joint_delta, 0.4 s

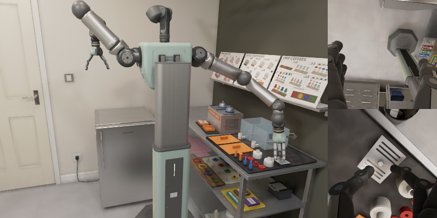R joints -31 64 -125 54 50 -10 -23, -309 -666 68, -14 -14 -98, -70 72 0, 28, tips 0 -24 145, 23 103 129, 0 22 146, -23 101 131. L joints 0 137 9 120 -68 43 -137, 390 399 565, 0 0 -100, 0 -100 0, 126, tips 0 76 145, 23 -74 147, 0 -74 147, -23 -74 147. Torso joints 937. Base. Camera -1344 436 728, 92 -29 -27, -30 -95 1

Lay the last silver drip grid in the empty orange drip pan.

R503503499504495501498501t500499500i500500500m500500500r500502498 L501500500501500500500500 B500500500
